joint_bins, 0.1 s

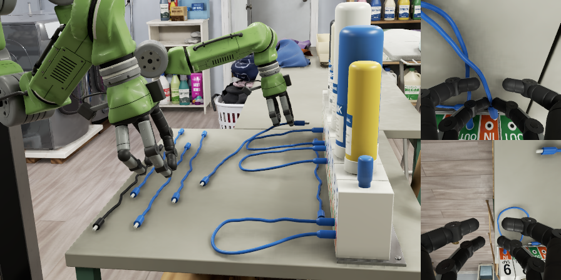R joints 33 -16 80 64 130 148 2, 478 -405 168, 30 0 -95, 0 100 0, 26, tips 18 -21 130, 18 21 130, -18 16 147, -18 -16 147. L joints 14 16 46 42 38 -108 -69, 651 318 43, 27 0 -96, 1 100 0, 26, tips 18 21 131, 18 -21 130, -18 -8 143, -18 9 143. Torso joints 669. Base. Camera 709 -1188 463, -17 94 -29, 98 17 -4

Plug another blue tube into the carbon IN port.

128 128 128 128 128 128 128 53 128 128 128 128 128 128 128 128 128 128 128 128 128 134 123 124 128 131 123 53 128 128 128 128 128 128 128 128 128 128 128 128 128 128 128 128
